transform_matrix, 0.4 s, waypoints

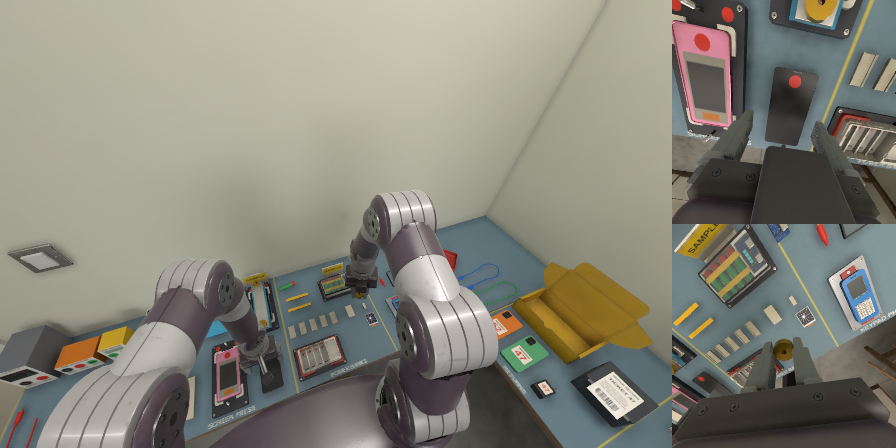R 392 -241 165, -1 0 -100, -40 -92 0, 26. L 324 95 57, 1 2 -100, 2 -100 -2, 84. Base. Camera 20 -30 884, 68 -24 -69, -33 -94 0
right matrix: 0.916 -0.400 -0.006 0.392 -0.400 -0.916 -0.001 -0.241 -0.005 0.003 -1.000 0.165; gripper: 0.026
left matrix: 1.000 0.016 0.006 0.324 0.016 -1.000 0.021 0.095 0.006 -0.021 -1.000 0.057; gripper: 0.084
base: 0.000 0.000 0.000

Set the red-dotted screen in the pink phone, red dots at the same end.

right matrix: 0.916 -0.400 -0.006 0.392 -0.400 -0.916 -0.003 -0.240 -0.004 0.005 -1.000 0.165; gripper: 0.021
left matrix: 1.000 0.016 0.005 0.323 0.016 -1.000 0.012 0.093 0.005 -0.012 -1.000 0.035
